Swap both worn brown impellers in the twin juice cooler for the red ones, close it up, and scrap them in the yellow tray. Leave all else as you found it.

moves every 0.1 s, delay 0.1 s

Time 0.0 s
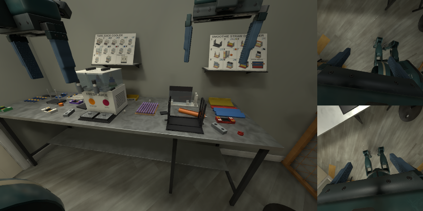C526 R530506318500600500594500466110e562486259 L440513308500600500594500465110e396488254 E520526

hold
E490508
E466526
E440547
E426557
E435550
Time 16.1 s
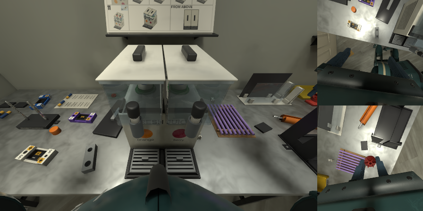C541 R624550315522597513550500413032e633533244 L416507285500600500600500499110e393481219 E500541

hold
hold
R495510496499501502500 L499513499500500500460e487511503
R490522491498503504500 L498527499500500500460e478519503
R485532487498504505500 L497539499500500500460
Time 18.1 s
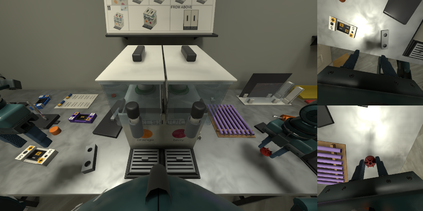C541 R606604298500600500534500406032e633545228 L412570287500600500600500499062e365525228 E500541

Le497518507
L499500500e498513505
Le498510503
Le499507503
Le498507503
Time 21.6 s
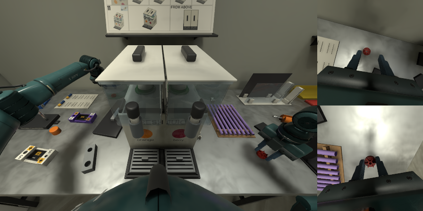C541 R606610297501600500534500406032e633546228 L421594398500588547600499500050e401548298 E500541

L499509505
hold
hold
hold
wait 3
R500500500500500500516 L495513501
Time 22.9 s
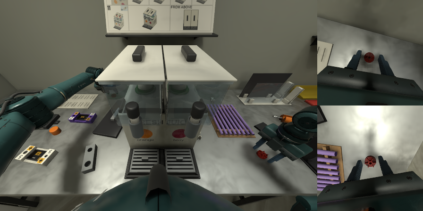C541 R606610297500600500534500406048e633546228 L418608401500587548600500500050e407554301 E500541

hold
L500501500
L500500500500500500460
L500500500500500500460
L500500500500500500460
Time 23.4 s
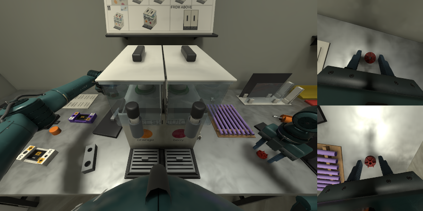C541 R606610297500600500534500406048e633546228 L418611401500587549600500500049e407556301 E500541

L500500500500500500460
hold
hold
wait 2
R500498500e501495501 L500498500
R500493500e500490501 L500492500e499490500
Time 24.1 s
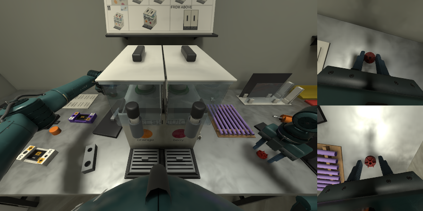C541 R606610297500600500534500406048e633546228 L418611401500587549600500500032e407556301 E500541

R500485500e500484501 L500484500e499482500
R500478500e500481500 L500477500e500479500
R500474500e500479500 L500474500e499477500
R500478500e500481500 L500478500e499480500
R499484499e500484500 L500483500e500484500
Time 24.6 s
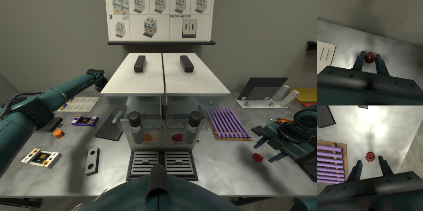C541 R606608298501600501534500406048e633544228 L418609402500587549600500500032e407554301 E500541

R500484500e500484500 L500485500e500484500
R500484500e500484500 L500484500e500484500
R500484500e500485501 L500484500e500484500
R500485500e500484501 L500485500e500484500
R500485500e500484500 L500485500e500485500
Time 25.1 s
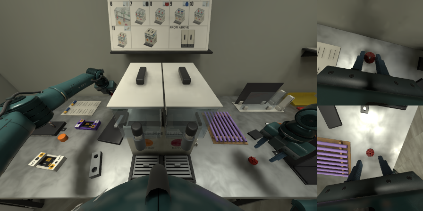C541 R605608297500600500535500406048e633544228 L418609402500587548600500500032e407554301 E500541

R500488500e500485501 L500488500e501487500
R500494500e500487501 L500494500e502490500
hold
hold
hold
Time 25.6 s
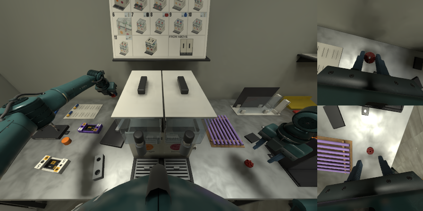C541 R605611298500600500535500406048e633544228 L418611402500587549600500500032e407555301 E500541

hold
R497490503500501500515 L503490491
R493479507500503500500 L506481482
R488467511500504500500 L509472472
R485459515500505500500 L512467466
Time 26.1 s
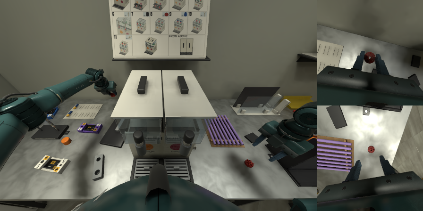C541 R604606299500600500532500405059e633544230 L420607398500587549600500500032e401553298 E500541

R484455516499506500500 L513463463
R484454516499506500500 L513464463
R484454516500506500500 L513463464
R483455516500506500500e495479526 L513463463
R483454516500506500500 L513463462
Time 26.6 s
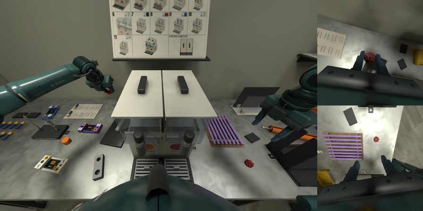C541 R595581307500600500522500402063e633537243 L426587379500587549600500500032e387545287 E500541

R484454516500506500500 L513463463
R484455516500506500500 L512463464499501500500
R484455517500505500500 L513463464
R483454517500505500500e484471524 L514463463
R484454516500506500500e482470522 L514464462499500501500
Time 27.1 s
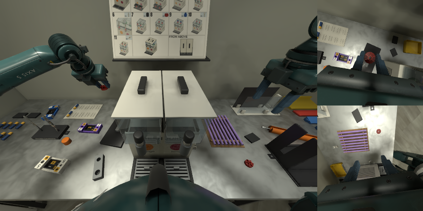C541 R586556317500600500511500401063e627524258 L434567358500587549600500500032e381538281 E500541

R484456515500506500500e481472520 L517465462
R485461514500505501500e481470514 L520467464
R489470511500504500500e483472506 L525469464
R494482506e489480501 L529472464
R498492503501501500500e495490499 L534475465499500500500e517474512
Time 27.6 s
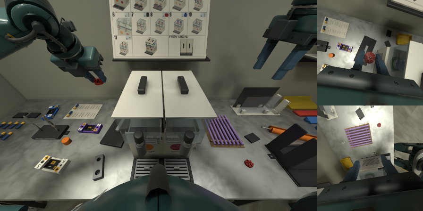C541 R578533324500600499501499400063e617507267 L444548338500587549600500500032e382529281 E500541

R500498501 L537478467498500500500e519464509
L540482468e523460507
R500500500 L542485469e527458505
L542487471e531464507
L543487471e534465506
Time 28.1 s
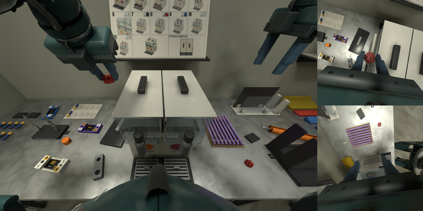C541 R577531325500600500500500400063e616505267 L465536320499588548600500500032e393510285 E500541

L543487471498500500500e537463501
L541488472e538468500
L534493477
L526502482
L515516489
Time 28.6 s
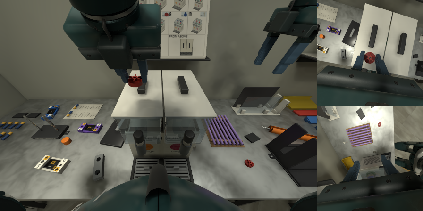C541 R577531325500600500500500400063e616505267 L487530305499588547600501501032e413493287 E500541

L508527495
L503528499
L500525500
L499519500
L500512500
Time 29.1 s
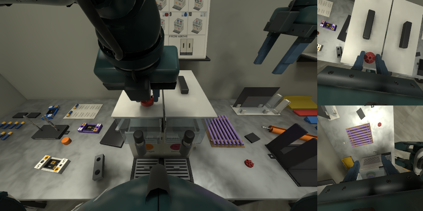C541 R577531325500600500500500400063e616505267 L492542302499588547600500501032e418495291 E500541

L500506500
hold
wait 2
L500500500500500500500
hold
hold
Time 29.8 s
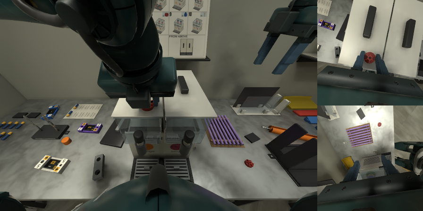C541 R577531325500600500500500400063e616505267 L492544302500588548600499501032e418496292 E500541

hold
L500500500500500500516
hold
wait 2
L500499500
L500490500499501501500
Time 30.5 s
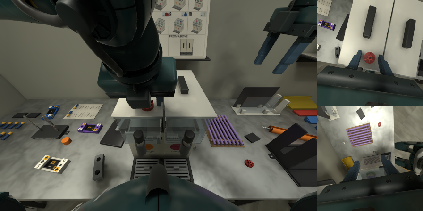C541 R577531325500600500500500400063e616505267 L492544302500588548600499501048e418496292 E500541

L501477500
L504473503499500500500
L508475507498500500497
L515484513493500500497
L521493517488500500500
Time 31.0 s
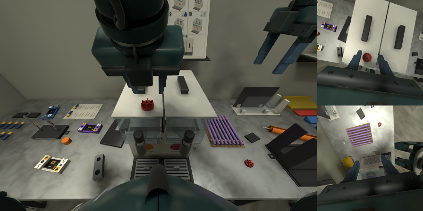C541 R577531325500600500500500400063e616505267 L493534303500589546600500500048e419493290 E500541

L528498523484500500500
L533500527483500500500
L535501529483500500500
L535501529483500499500e544504506
L529500524486500499500e540500500
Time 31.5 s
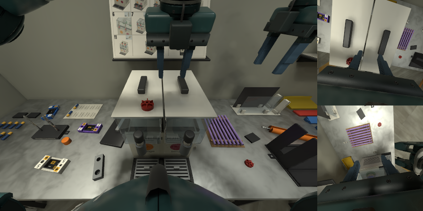C541 R577531325500600500500500400063e616505267 L509532316499599517600501500045e437498298 E500541

L522499518490500499500e534503500
L513500510494500500500
L504500504
hold
hold
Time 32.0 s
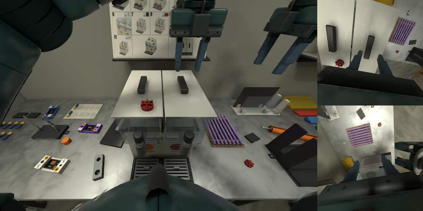C541 R577531325500600500500500400063e616505267 L519532324499600499600501500045e452499298 E500541

hold
hold
hold
L498511501500500499500
L497521502
L497522502
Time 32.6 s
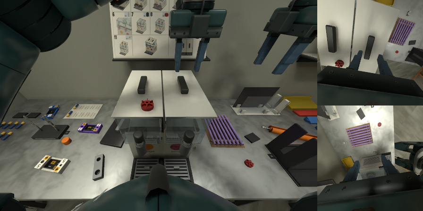C541 R577531325500600500500500400063e616505267 L519534325500600500600500500045e451500299 E500541

L498520501500501500500
L499518500
L500516501
L500509501
L500503500
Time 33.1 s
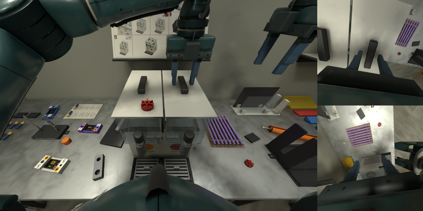C541 R577531325500600500500500400063e616505267 L518545325500600500600500499045e447505301 E500541

hold
L500500499500500500460
L500500500500500500460
L500500500500500500460
hold
hold
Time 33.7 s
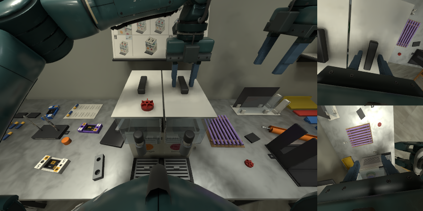C541 R577531325500600500500500400063e616505267 L518546325500600500600500499040e447505302 E500541

L500500500500500500465
hold
hold
hold
hold
L500493500
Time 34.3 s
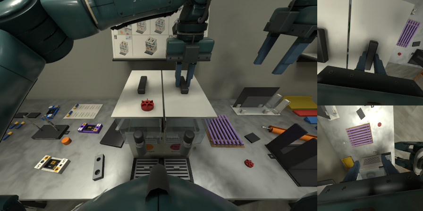C541 R577531325500600500500500400063e616505267 L518546325500600500600500499021e447505302 E500541

L500485500
L500476500
L498471500
L494474500
R498500500 L487481499e491489494
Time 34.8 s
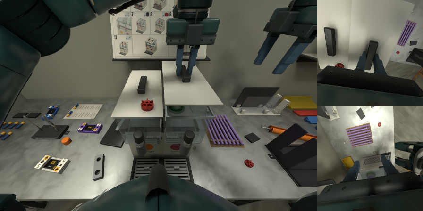C541 R577531325500600500500500400063e616505267 L517535325500600500600500499021e449501299 E500541

R487500503 L473490498e474486493
R474500506 L461496497e460490494
R461500508 L452499497e454498496
R453501510 L450499497e453502495
R450501511 L450499497e454504492
